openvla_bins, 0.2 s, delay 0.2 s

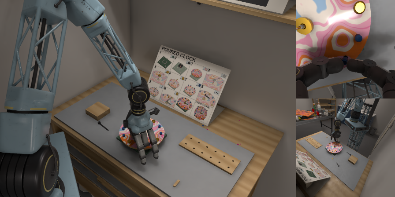R -43 193 1170, -2 80 59, 52 52 -68, 4, tips 0 -16 158, 30 95 176, 0 12 160, -30 96 176. Camera 1778, 2 -80 -59

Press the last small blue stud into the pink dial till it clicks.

128 128 128 128 128 128 0 128 128 128 128 128 128 128 128 128 128 128 128
